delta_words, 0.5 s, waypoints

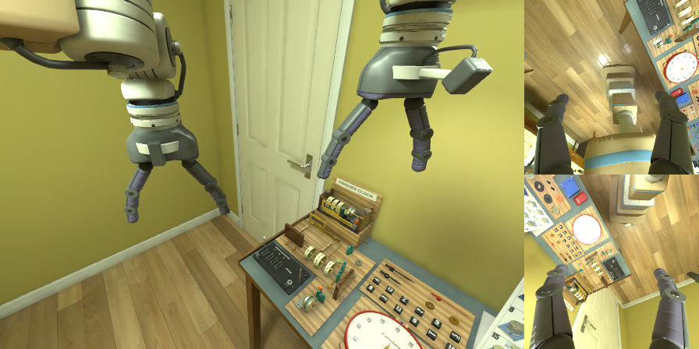R 160 139 273, 0 100 0, -99 0 -14, 126, tips 0 -74 146, 0 74 147. L -139 227 280, 0 100 0, 99 0 14, 126, tips 0 75 146, 0 -74 147. Base. Head -8 29. Camera 757, 0 49 87, 100 0 0

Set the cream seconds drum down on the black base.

R away 1 L away 1 B600480565
